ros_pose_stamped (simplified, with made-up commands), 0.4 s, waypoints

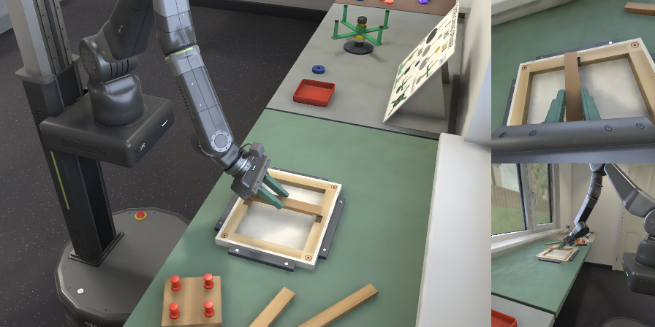R 601 -157 51, 74 12 -66, 1 -99 -17, 24. Base. Camera 858 -1033 856, -29 74 -61, 93 36 -1
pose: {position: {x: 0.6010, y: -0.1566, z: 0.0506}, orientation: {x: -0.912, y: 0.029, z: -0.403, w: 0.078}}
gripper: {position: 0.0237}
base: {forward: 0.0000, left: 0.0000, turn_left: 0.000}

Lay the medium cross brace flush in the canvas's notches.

pose: {position: {x: 0.6032, y: -0.1565, z: 0.0329}, orientation: {x: -0.912, y: 0.028, z: -0.402, w: 0.079}}
gripper: {position: 0.0001}
base: {forward: -0.0001, left: 0.0000, turn_left: 0.000}
